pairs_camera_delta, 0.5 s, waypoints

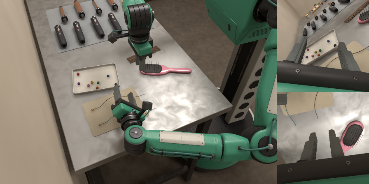R 7 -103 915, 3 64 77, -38 -70 60, 24. L -54 2 880, -22 -70 68, 69 38 61, 60. Base. Camera 789, -3 -65 -76

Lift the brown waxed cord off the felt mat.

R: position x=+15 y=+86 z=+75 rotation rx=-0.2 ry=-2.9 rz=-3.3 | base forward=+0 left=+0 turn_left=+0.0
